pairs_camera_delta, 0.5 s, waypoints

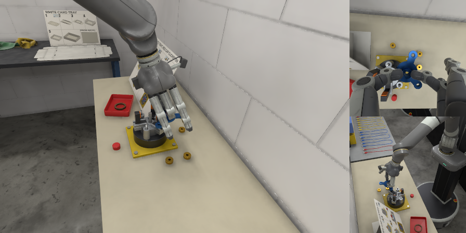R -22 -15 615, 24 74 63, 35 54 -76, 17, tips 0 -23 158, 30 99 175, 0 17 160, -30 95 176. Camera 523, 7 -80 -60

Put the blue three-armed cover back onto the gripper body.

position x=-56 y=-21 z=+39 rotation rx=+0.4 ry=-3.2 rz=-1.8 grip=-14 thumb thumb_x=+0 thumb_y=+9 thumb_z=-5 index index_x=+0 index_y=+0 index_z=+0 middle middle_x=+0 middle_y=-12 middle_z=-7 ring ring_x=+0 ring_y=+0 ring_z=+0
